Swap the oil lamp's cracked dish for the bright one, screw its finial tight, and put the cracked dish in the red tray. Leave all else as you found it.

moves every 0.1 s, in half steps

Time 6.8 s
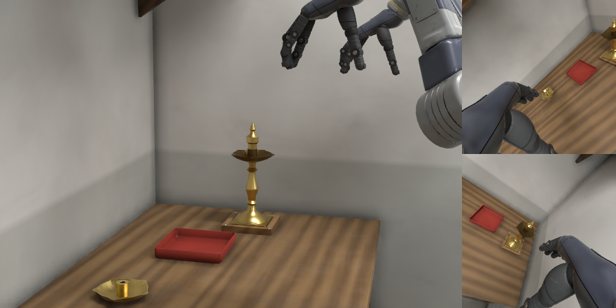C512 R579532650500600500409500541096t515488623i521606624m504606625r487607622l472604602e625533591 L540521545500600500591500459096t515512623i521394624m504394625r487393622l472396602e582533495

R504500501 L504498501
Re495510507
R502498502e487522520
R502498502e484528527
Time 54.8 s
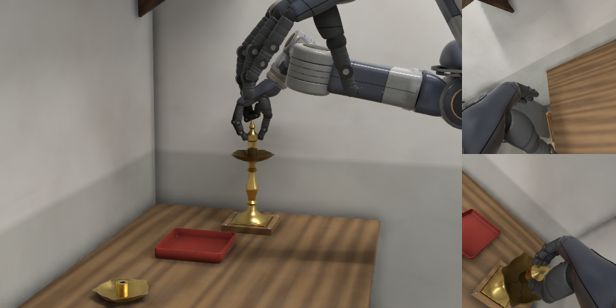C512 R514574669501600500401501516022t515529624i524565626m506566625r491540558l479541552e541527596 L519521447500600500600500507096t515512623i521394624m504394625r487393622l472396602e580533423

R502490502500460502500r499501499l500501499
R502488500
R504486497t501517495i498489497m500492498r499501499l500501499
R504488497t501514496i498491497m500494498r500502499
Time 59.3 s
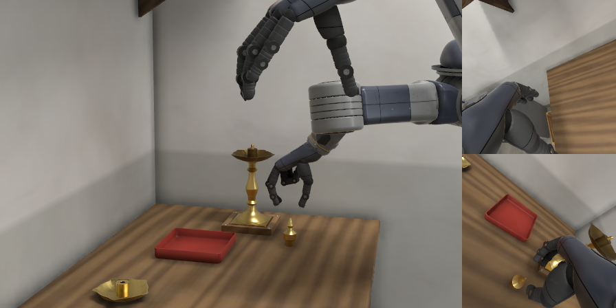C512 R534605634498600501406498533041t515519624i524576626m506575625r490541560l478540554e547540555 L520521447500600500600500507096t515512623i521394624m504394625r487393622l472396602e580533423

R493400519507512517500m501500500r500499505l501499504e509454492
R492402522507512519500l501499504e510454490
R487404529508514521500r500500502e510460496
R482410540507514519500i500499499r500500501e503466506
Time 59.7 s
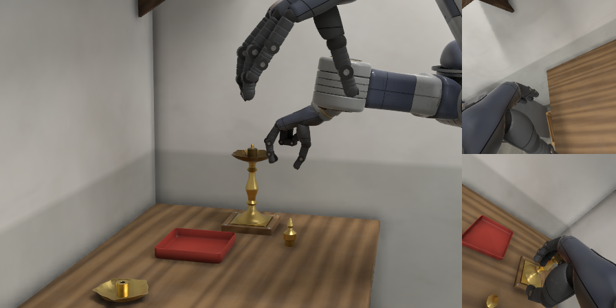C512 R532583639484598508410482541042t515519624i524576626m507575625r490540565l479539559e549530554 L519521447500600500600500507096t515512623i521394624m504394625r487393622l472396602e580533423

R471430558501516506500t501506499i500496499m500498499e492470526
R458454574495518493500t500502500i500498500m500498500
R448478586489518486500t501507499i500497500m500497500r500500499l500500499
R447498590489518482500t500498501i500501501m500501501r500500501l500500501
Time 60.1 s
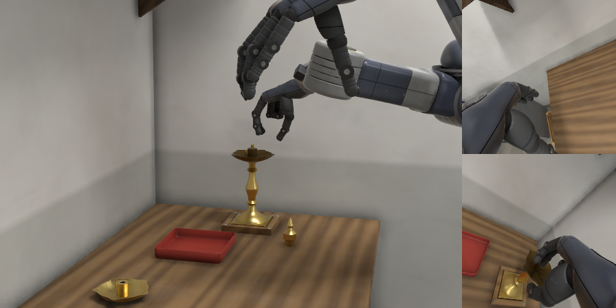C512 R522569654486599508417484554035t515522624i524573625m507573625r490540566l479539559e545525564 L520521447500600500600500507096t515512623i521394624m504394625r487393622l472396602e580533423

R453518581489516482500i500501500m500501500l500500501e474514575
R463530565491512483500i500501500m500501500r500500501e481516566
R479542540494506491500e487524543
R493548515497502496500l500500499e493524517
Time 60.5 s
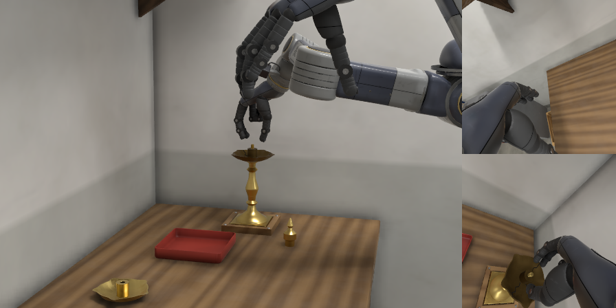C512 R514574668498600502421498561038t515520625i524573625m507574625r490540567l479539560e541528579 L519520447500600500600500507096t515512623i521394624m504394625r487393622l472396602e580533423

R500544502498500498500
R502532498498500498500
R502520500
hold
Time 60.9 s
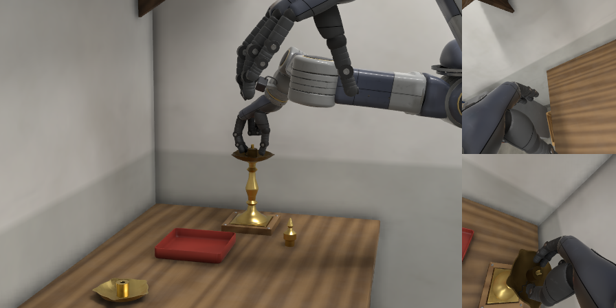C512 R514582669500600499421501562039t515520625i524573625m507574625r490540567l478539559e540532580 L519520447500600500600500507096t515512623i521394624m504394625r487393622l472396602e580533423

hold
hold
Rt500509500i500492500m500492500
Rt500513500i500488500m500489500
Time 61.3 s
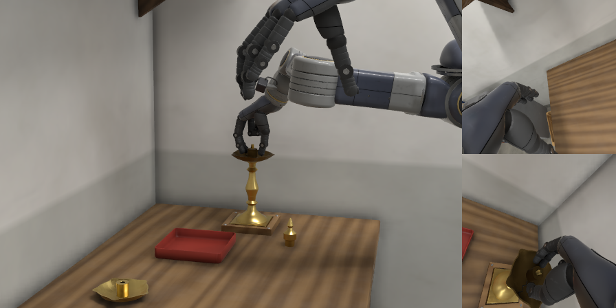C512 R514583669500600500421500562030t515524625i524569625m507569625r490540567l478539559e540532580 L519520447500600500600500507096t515512623i521394624m504394625r487393622l472396602e580533423

Ri500489500m500488500
Rt500506498i500497499m500498499r500500499
Rt501512496i499496498m499495498r500500497l501501498
Rt502520493i498492497m499492496
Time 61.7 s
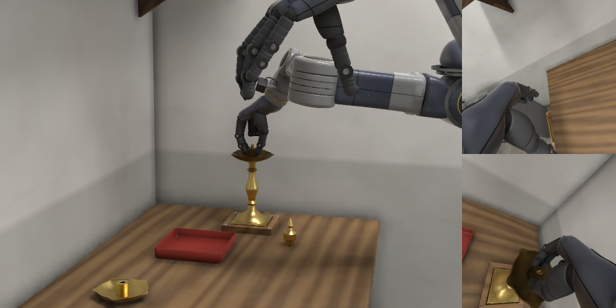C512 R514583669500600499421500562016t515532624i524563625m506564625r490540565l479540558e540532580 L519520447500600500600500507096t515512623i521394624m504394625r487393622l472396602e580533423

R502496500t502520493i498491497m499490496r500500497l501500497
R504494499t501516495i499492498m500492497r500500497l500500498
R504482499t501513496i499493498m500493497r500500497l500500498
R502466502r500500497l500500498
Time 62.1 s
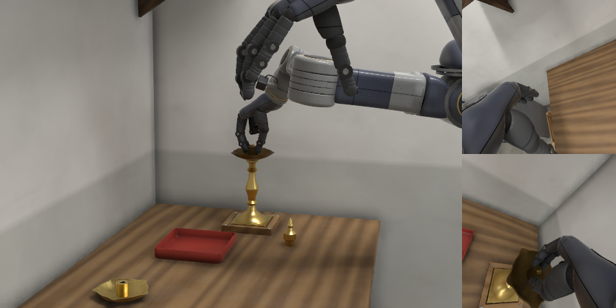C512 R514580669500600499421501562015t516533624i524562625m506563625r490540561l479540555e541531579 L519520447500600500600500507096t515512623i521394624m504394625r487393622l472396602e580533423

R502454502r500500497l500501498
R504448499t501515495i499492498m500492497l500501498e504476499
R496450490502498500500t501517494i499491497m500491497r500501497l500501498e506476489
R483458474500496500500t501519493i498490497m500490496l500501498
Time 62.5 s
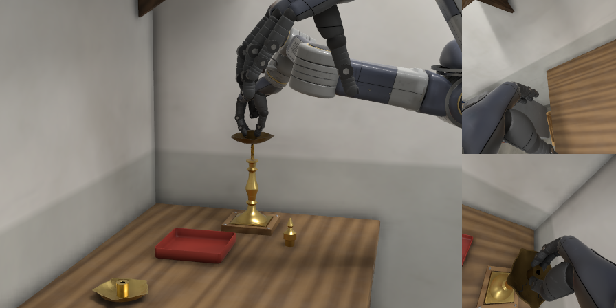C512 R513570667500600500421500561015t515533624i524562625m506563625r490541558l479541553e541527579 L520520447500600500600500507096t515512623i521394624m504394625r487393622l472396602e580533423

R470474454500492500500l500501498
R457494436500488500500t501520493i498490497m500489496r499501499
R451514425500486500500e511512445
R451528425500486500500e512516449
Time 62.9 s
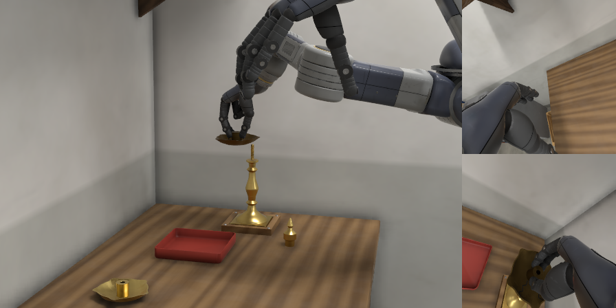C512 R503571653501600500415500553015t515533624i524562625m506563625r490542557l478542551e543527569 L519520447500600500600500507096t515512623i521394624m504394625r487393622l472396602e580533423

R456542433500484500500r500502499e510526454
R459556440500484502500e508532464
R464566445498484502500e507532470
R469572451498484500500e506534477
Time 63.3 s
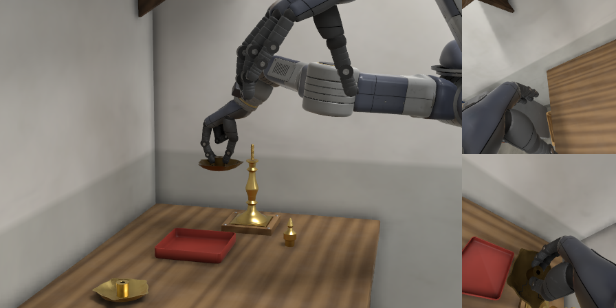C512 R493584640500600500410500543015t515533624i524562625m506563625r490543556l478542551e545533561 L519520447500600500600500507096t515512623i521394624m504394625r487393622l472396602e580533423

R470574454500484500500e505540481
R470576454500484500500e505540483
R469574452500484502500
R470574454500484502500
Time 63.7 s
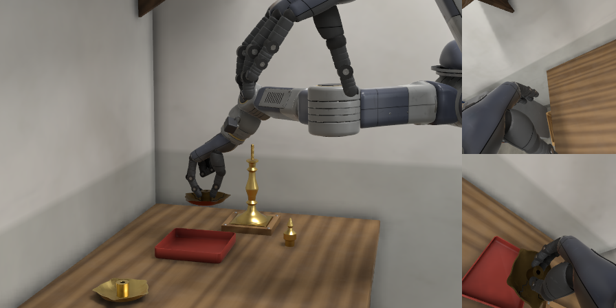C512 R486601629500600500405500531015t515533624i524562625m506563625r490543556l478542551e547542557 L519521447500600500600500507096t515512623i521394624m504394625r487393622l472396602e580533423

R472566458500486500500
R478554467500488500500e502528500
R486536480e502516500
R497514492
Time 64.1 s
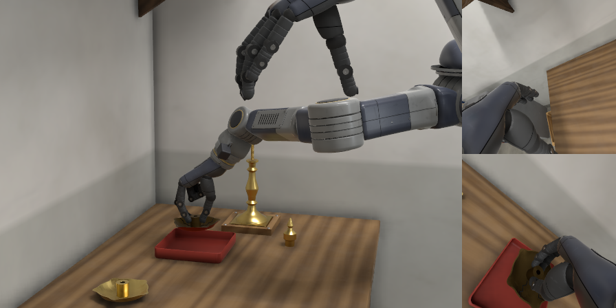C512 R482612623500600500403500525015t515533624i524562625m506563625r490543556l478542551e548549555 L519520447500600500600500507096t515512623i521394624m504394625r487393622l472396602e580533423

hold
hold
hold
hold
R502520502500498500500
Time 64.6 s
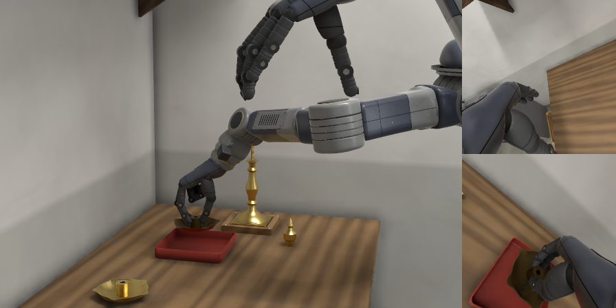C512 R482612623500600500403500525015t515533624i524562625m506563625r490543556l478542551e548549555 L519521447500600500600500507096t515512623i521394624m504394625r487393622l472396602e580533423

R502544502
R502546502
R502534502e499516506
R502526502
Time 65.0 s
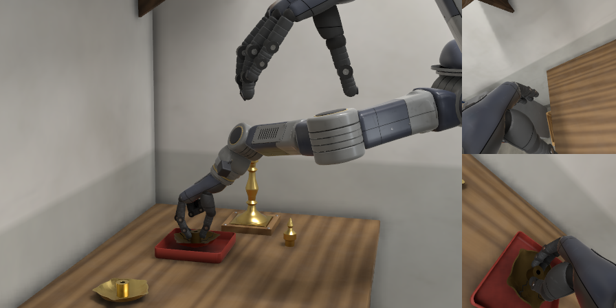C512 R482622623501600500403501524015t515533624i524562625m506563625r490543556l478542551e548554556 L519521447500600500600500508096t515512623i521394624m504394625r487393622l472396602e580533423

R502516500
R502506500
hold
R502500502
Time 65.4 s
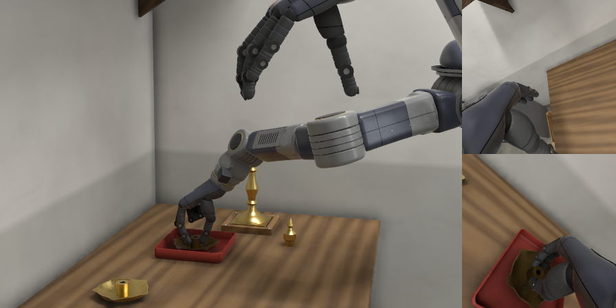C512 R482624623500600500403500524015t515533624i524562625m506563625r490543556l478542551e548555557 L520520447500600500600500507096t515512623i521394624m504394625r487393622l472396602e580533423

hold
R502500502t501515495i499492497m500491496
R502500502498502500500t500505499i500497499m500497499
Rt500499500i500501500m500501500
